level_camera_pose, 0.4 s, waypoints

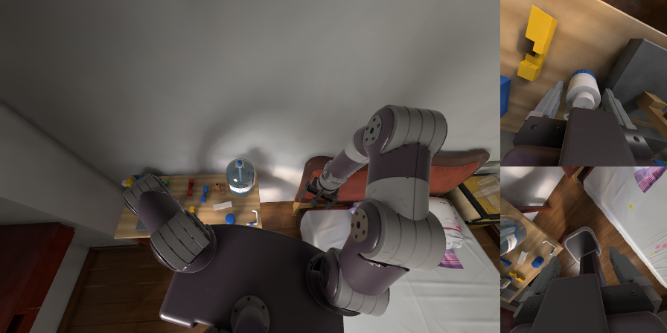R 274 709 295, 0 100 -1, 86 0 -52, 94. L -460 1027 369, -2 100 0, -97 -2 -22, 76. Base. Camera 1796, 0 84 54, 100 0 0
R569677324500600499586500448094 L385757342498600500403498478076 B500500500

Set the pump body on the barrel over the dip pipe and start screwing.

R569677324500600500586500448094 L386759342500600500402500478036 B500500499
